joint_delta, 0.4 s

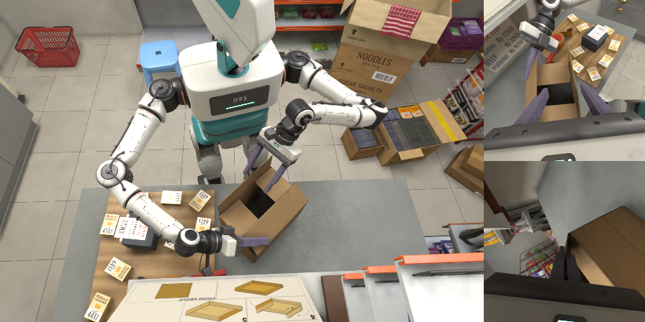R joints 83 42 -88 80 140 -48 54, 575 -44 205, 13 87 -48, -58 -32 -75, 3. L joints 91 31 -63 120 88 -82 28, 403 -18 298, 27 -51 -82, -88 -47 0, 80. Torso joints 353. Base. Camera 733 -180 1124, -44 14 -89, 29 96 1

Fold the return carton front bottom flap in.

R450433574396498394402497 L469530464493428520534500 T502 B500500500
